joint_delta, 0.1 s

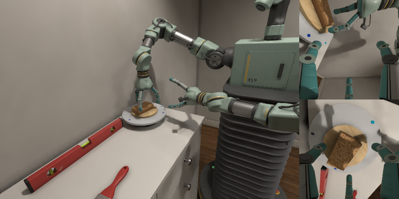R joints -4 120 -18 115 -90 70 101, 330 -509 108, 1 -2 -100, 25 97 -2, 123, tips 0 -70 147, 60 35 147, -60 35 147. L joints 75 -10 -100 99 -51 0 -33, 232 -365 157, -35 -93 -8, 31 -20 93, 142, tips 0 82 147, 72 -41 146, -71 -41 147. Torso joints 323. Camera 941 -25 471, -74 -54 -40, -56 82 -8

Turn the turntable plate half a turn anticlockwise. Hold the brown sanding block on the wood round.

R517533525479543546454501t500500500i499501500m500500500 L499500501499499501499500i500500500
